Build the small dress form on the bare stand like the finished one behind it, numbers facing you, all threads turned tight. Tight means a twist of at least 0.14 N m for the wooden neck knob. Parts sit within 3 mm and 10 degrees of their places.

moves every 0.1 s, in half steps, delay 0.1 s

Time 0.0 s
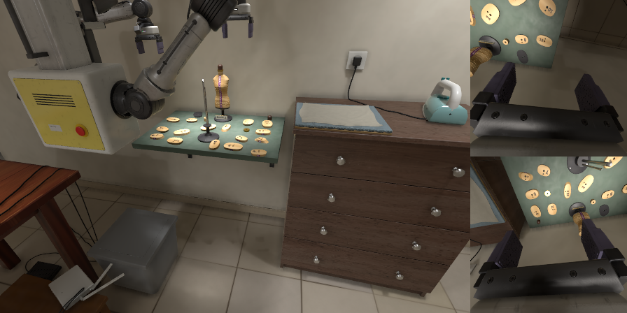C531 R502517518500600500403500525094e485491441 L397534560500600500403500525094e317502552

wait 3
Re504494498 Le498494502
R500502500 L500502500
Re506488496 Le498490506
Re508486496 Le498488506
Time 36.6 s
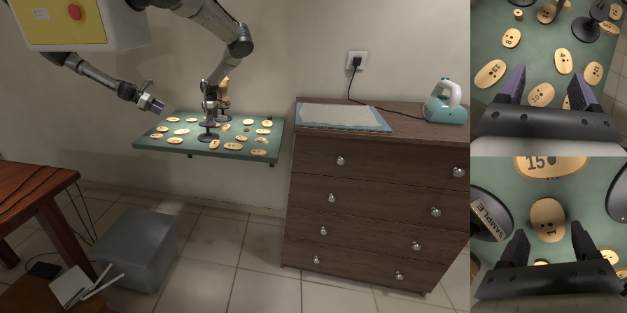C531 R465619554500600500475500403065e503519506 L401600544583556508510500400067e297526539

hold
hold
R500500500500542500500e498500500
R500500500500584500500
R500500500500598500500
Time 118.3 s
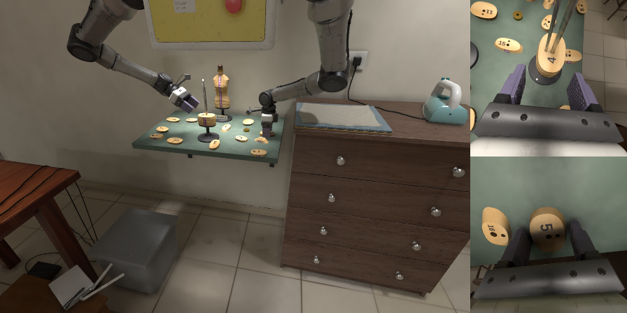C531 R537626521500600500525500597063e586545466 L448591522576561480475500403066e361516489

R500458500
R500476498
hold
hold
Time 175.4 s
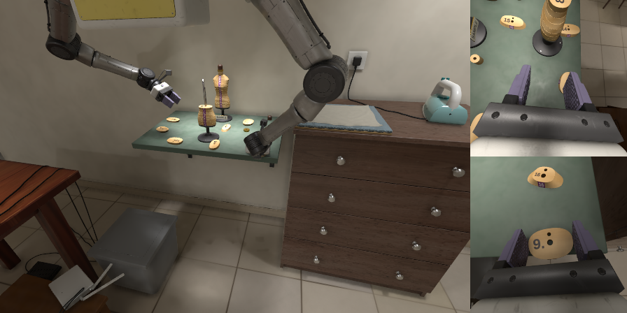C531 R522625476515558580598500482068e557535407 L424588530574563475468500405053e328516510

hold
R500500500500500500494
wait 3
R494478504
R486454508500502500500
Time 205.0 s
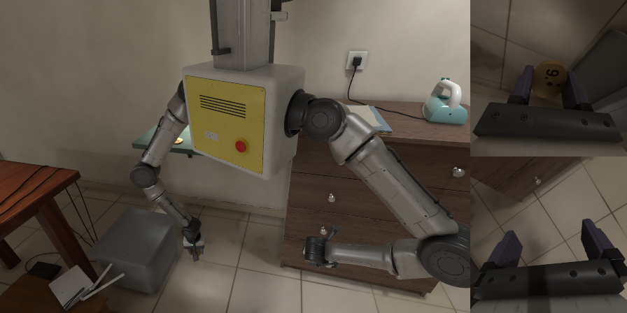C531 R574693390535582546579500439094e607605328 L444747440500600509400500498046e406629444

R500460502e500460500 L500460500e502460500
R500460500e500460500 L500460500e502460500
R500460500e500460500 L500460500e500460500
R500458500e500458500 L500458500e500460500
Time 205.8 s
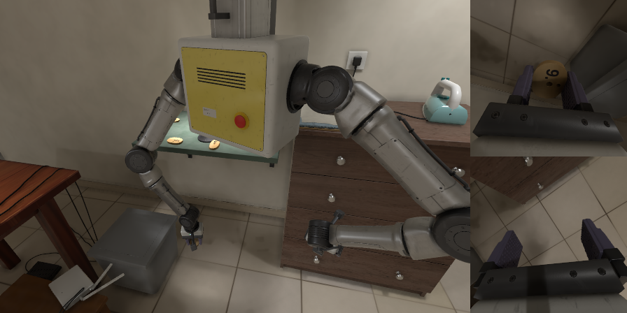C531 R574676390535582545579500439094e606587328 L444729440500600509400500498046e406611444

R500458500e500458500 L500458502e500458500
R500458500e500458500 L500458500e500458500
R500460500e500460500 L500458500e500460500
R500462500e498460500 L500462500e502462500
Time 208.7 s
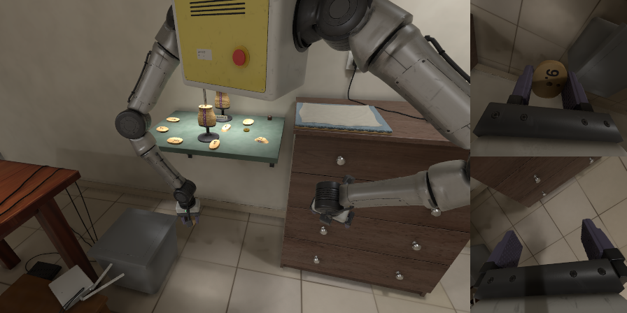C531 R574641390535582546579500439094e606552329 L444695440500600509400500497046e407576444

B496508541
B495511554
B496514563
B496516569
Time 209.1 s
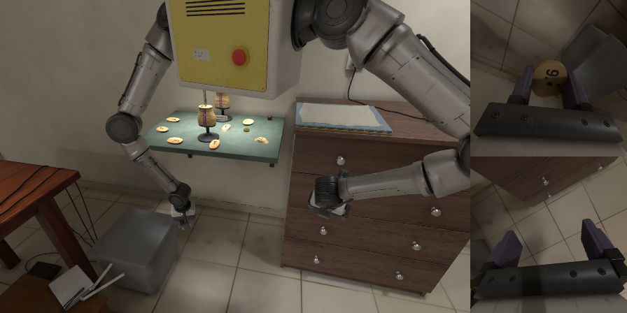C531 R573641399530582549585500448094e612552341 L438695434499600509401500486046e401576434

B496516569
B497514564
B498512556
B499510544
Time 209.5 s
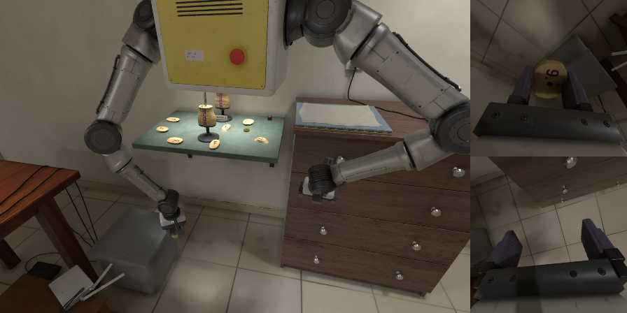C531 R568641417519582554594500466094e618552368 L429695423497600508406500466046e393576416

B500507529
B500503513
hold
hold
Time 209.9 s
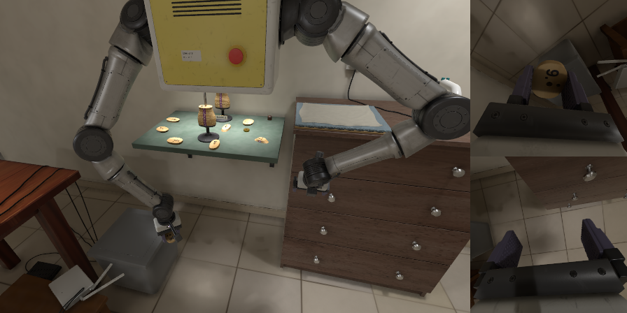C531 R565641425514582556597500476094e619552381 L426695418497600508409500458046e391576407

hold
hold
hold
hold
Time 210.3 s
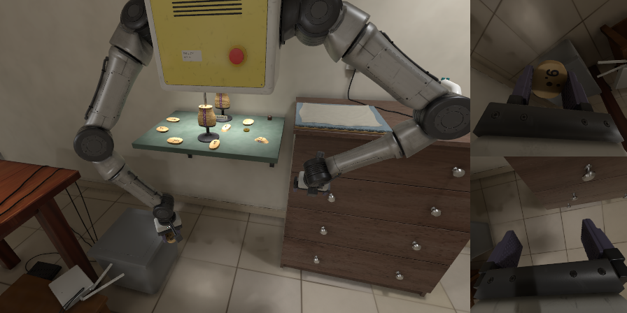C531 R565641425514582556597500475094e619552381 L426695418497600508409500458046e391576407

hold
hold
L496478506500508500500
L494454514500518500500
L488432520498528500500
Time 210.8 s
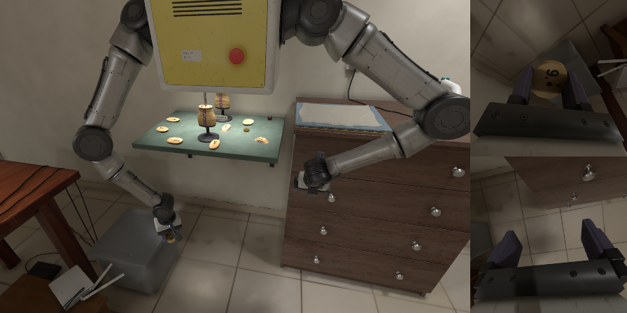C531 R566641425514582556597500475094e619552381 L426693419497600508408500460046e389575408

L488420526498534500500
L488414530498536500500e422456544
L490414532498538500500e426456554
L490414538498538500500
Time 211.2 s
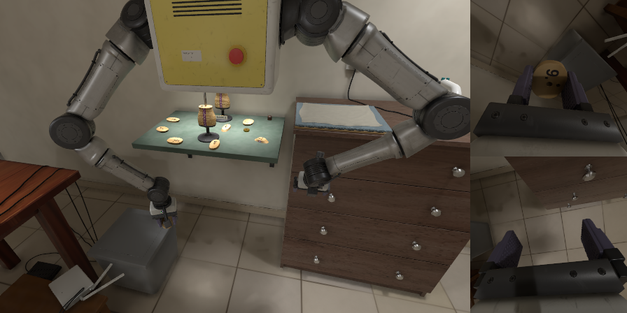C531 R565641425514582556597500476094e619552381 L424677424498600507402500482046e374566414

L490418540498538500500
L492420540498538500500
L492424542498538500500
L494426546500538500500
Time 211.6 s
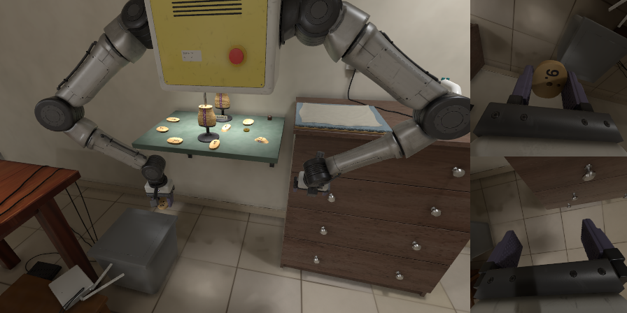C531 R565641425514582556597500476094e619552381 L422658432500600506401500511046e361557426

L494428548500538500500
L494432550498538500500
L496436554498538500500
L498440558498538500500
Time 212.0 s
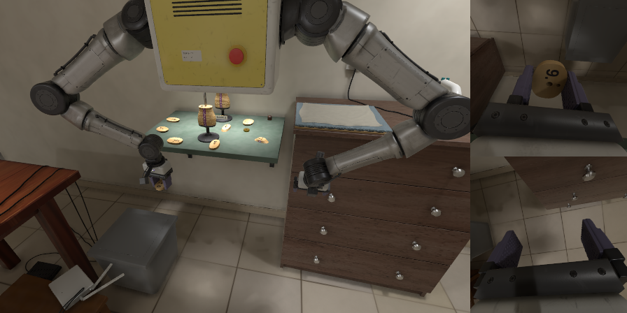C531 R565641425514582556597500476094e619552381 L420642442502600505408500539046e353548439

L500442560500538500500
L500446562500538500500
L500450564498538502500
L502454568498538502500
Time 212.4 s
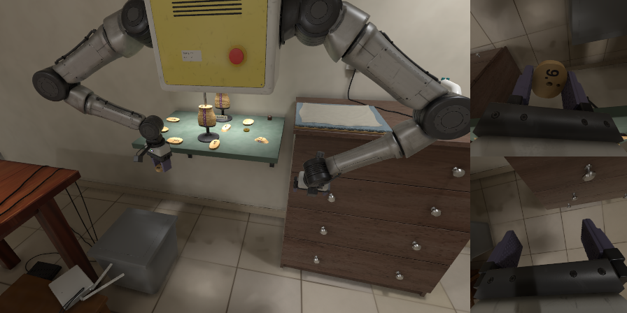C531 R565641425514582556597500476094e619552381 L420629455503600503423500564046e349540452

L504458572500538500500
L504464576500536500500
L506468580500536502500
L508472586500538502500
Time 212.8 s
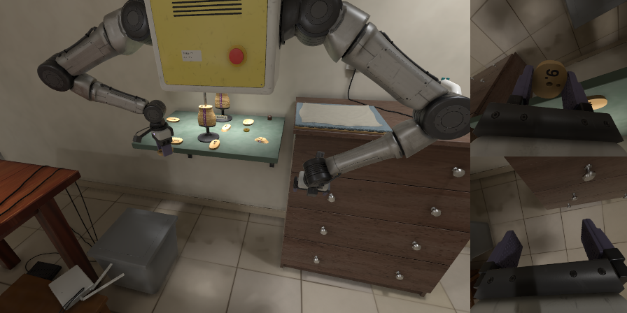C531 R565641425514582556597500476094e619552381 L421620470503600501444500583046e348535462

L510476590500538502500
L511482594500538500500
L513488598500538500500
L513496602500538502500
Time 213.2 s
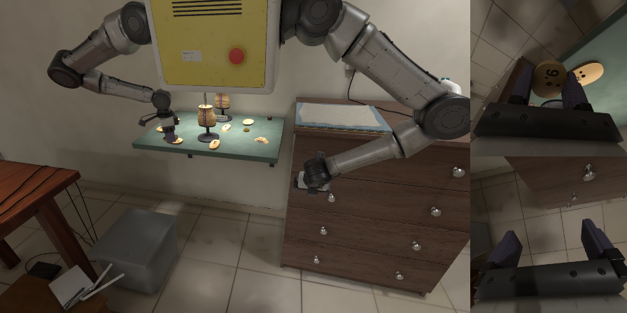C531 R565641425514582556597500475094e619552381 L423615489502600500469500595046e351535470

L515502606500538502500
L515506608502538502500
L515510608502536502500
L515520606500536500500
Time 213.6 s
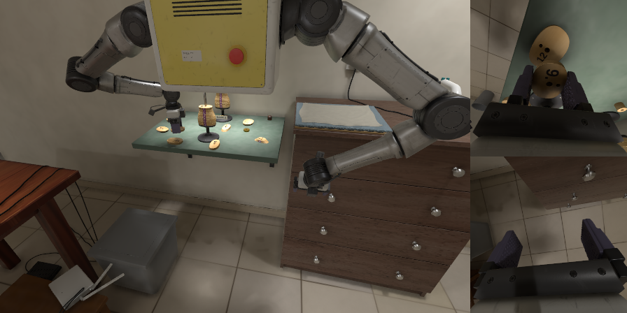C531 R565641425514582556597500475094e619552381 L427615512501600500498500600046e357542479

L515530598500534500500
L512544572502526502500
L508554544502516502500
L504550520502508500500
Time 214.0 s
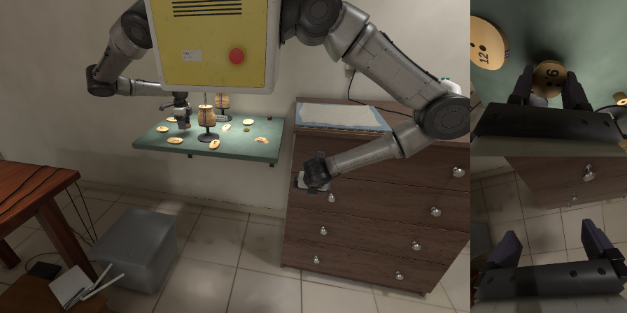C531 R565641425514582556597500475094e619552381 L430621533500600499521500598046e367550488

L500534508
L498518502500502500500
hold
hold
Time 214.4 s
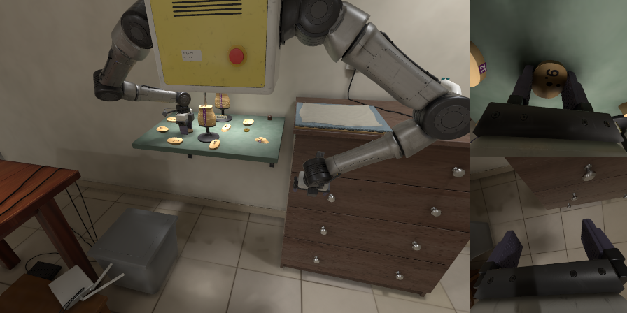C531 R565641425514582556597500475094e619552381 L431629536500600500525500597046e371554489

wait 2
L500500500500498500511
hold
L500500500500500500500
hold
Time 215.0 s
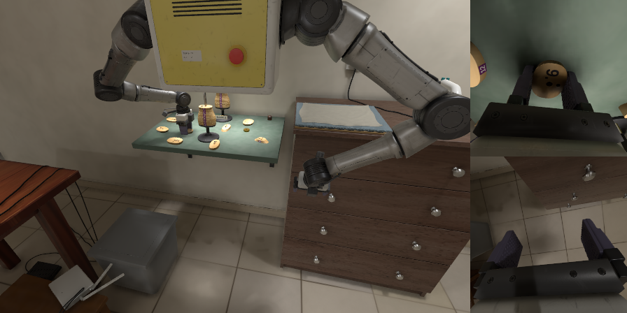C531 R565641425514582556597500475094e619552381 L431629536500600500525500597048e371554489

L500496500
L500480500
L500462500
L500454500
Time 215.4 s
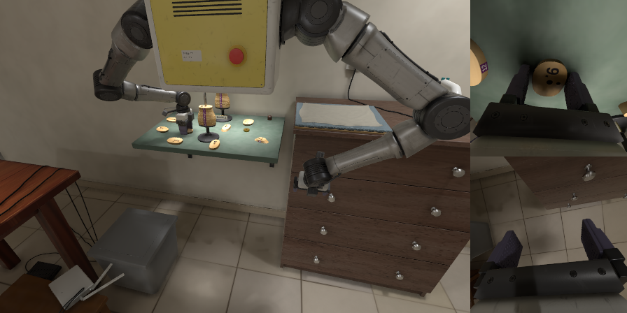C531 R565641425514582556597500475094e619552381 L431627536500600500525500597057e370553489

L500458500
L500476500
L500492500
hold
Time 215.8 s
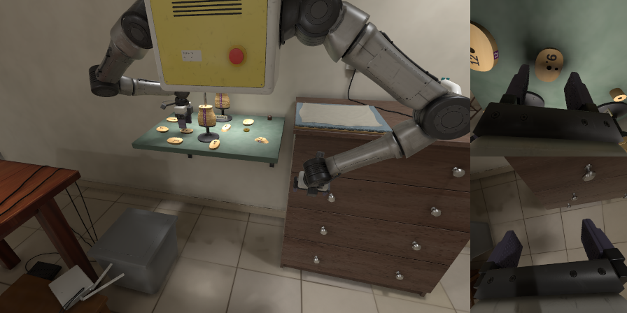C531 R565641425514582556597500476094e619552381 L431619536500600500525500597057e368550489

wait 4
L502500500
hold
hold
hold
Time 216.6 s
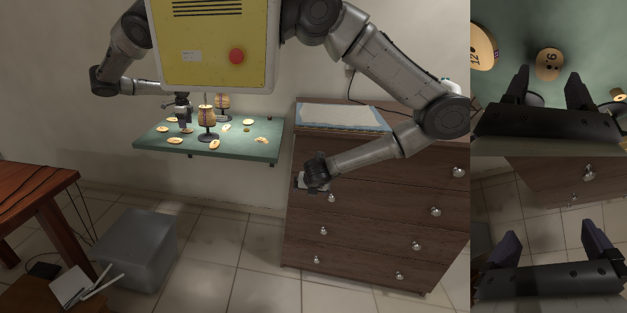C531 R565641425514582556597500475094e619552381 L431619536500600500525500597057e368550489

L500500500500460500500e500502498
L500500500500418500500
L500500500500400500500
L500502498500402500500
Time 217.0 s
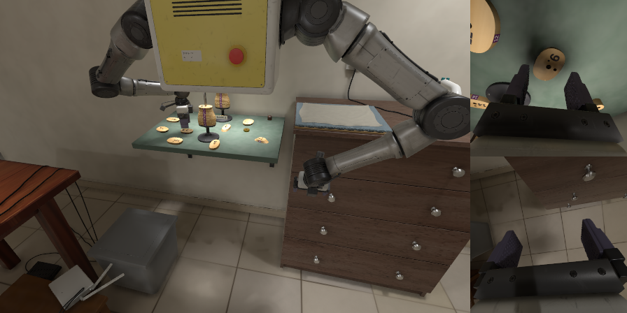C531 R565641425514582556597500475094e619552381 L431619536500600500486500599057e368551489

L500502498500402500500
L500500500500402500500
L500500500500400500500
L500500500500400500500
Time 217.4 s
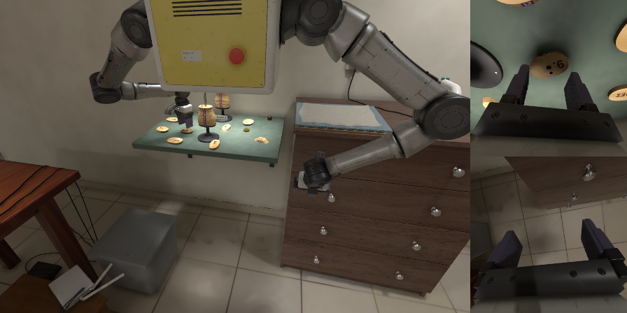C531 R565641425514582556597500475094e619552381 L431619536500600500423500563057e369556485

L500500500500402500500
L500500500500402500500
L500500500500400500500
L500500500500400500500
